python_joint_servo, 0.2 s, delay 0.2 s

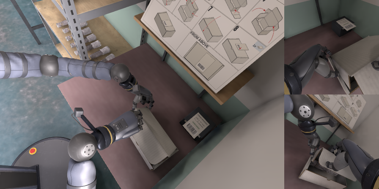R joints 44 22 -55 116 2 -76 53, 569 -5 965, 44 15 -88, 86 20 47, 26, tips 15 19 124, 15 76 126, 7 44 75, -10 40 66, -22 39 60. L joints 46 20 -41 80 45 -68 51, 646 62 863, -13 -52 -85, -98 -6 19, 45, tips 15 -5 124, 15 -87 125, 6 -44 74, -10 -40 66, -22 -39 59. Torso joints 675. Base. Camera 470 -164 1528, 26 40 -88, 93 -34 13
right.servo_j([0.767, 0.378, -0.965, 2.032, 0.043, -1.328, 0.922])
right.gripper.move(0.026)
right.move_thumb(0.015, 0.019, 0.124)
right.move_index(0.015, 0.076, 0.126)
right.move_middle(0.007, 0.044, 0.075)
right.move_ring(-0.010, 0.040, 0.066)
right.move_little(-0.022, 0.039, 0.060)
left.servo_j([0.810, 0.354, -0.709, 1.392, 0.784, -1.185, 0.883])
left.gripper.move(0.045)
left.move_thumb(0.015, -0.005, 0.124)
left.move_index(0.015, -0.087, 0.125)
left.move_middle(0.006, -0.044, 0.074)
left.move_ring(-0.010, -0.040, 0.066)
left.move_little(-0.022, -0.039, 0.059)
torso.move(0.675)
base.move(0.000, 0.000, 0.000)

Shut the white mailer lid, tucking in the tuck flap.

right.servo_j([0.733, 0.374, -0.977, 1.959, 0.006, -1.237, 0.930])
right.move_index(0.015, 0.075, 0.126)
right.move_middle(0.006, 0.044, 0.074)
right.move_little(-0.021, 0.039, 0.060)
left.servo_j([0.796, 0.350, -0.713, 1.384, 0.777, -1.169, 0.880])
left.move_little(-0.021, -0.039, 0.059)
